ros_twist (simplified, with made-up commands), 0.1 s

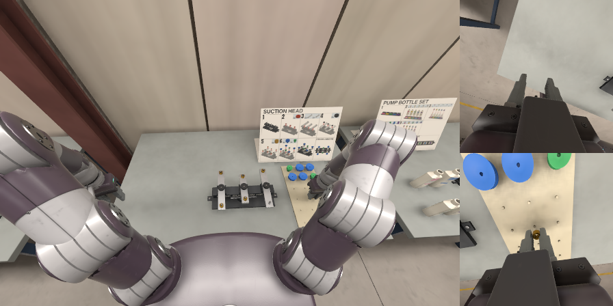R 332 -407 50, 0 0 -100, 0 -100 0, 16. L 298 413 189, -1 0 -100, 30 -96 0, 40. Base. Camera 18 -5 783, 63 -3 -78, -5 -100 0

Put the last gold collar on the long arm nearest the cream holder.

right_twist: {linear: {x: -0.038, y: 0.177, z: 0.090}, angular: {x: -0.02, y: 0.03, z: 0.00}}
right_gripper: {position: 0.009}
left_twist: {linear: {x: 0.000, y: 0.000, z: 0.000}, angular: {x: 0.00, y: 0.00, z: 0.00}}
left_gripper: {position: 0.040}
cmd_vel: {linear: {x: 0.000, y: 0.000}, angular: {z: 0.00}}
